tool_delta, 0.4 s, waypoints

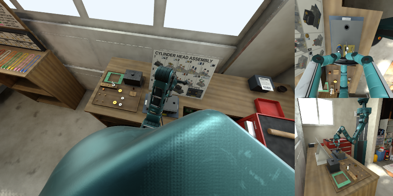R 109 587 359, -1 100 0, -60 -1 -80, 22, tips 0 -17 152, 13 7 152, -22 13 153. Base. Head -39 61. Camera 1620, 0 88 48, 100 0 0

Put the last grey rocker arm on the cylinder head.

R502499529498499495485t500501500i495498498m507496497 B500500500
